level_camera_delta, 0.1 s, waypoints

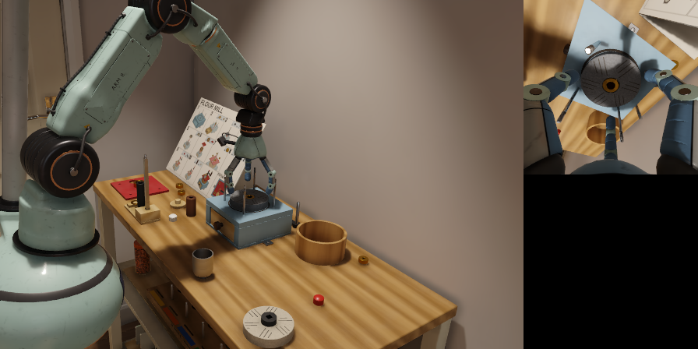R -10 504 1217, 1 100 1, 82 -1 57, 103, tips 0 -58 147, 53 31 146, -51 30 146. Base. Camera 641, 2 36 93, 100 -5 0

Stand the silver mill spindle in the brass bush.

R456466503499500501476t500505500i486491500m514491500 B501499500
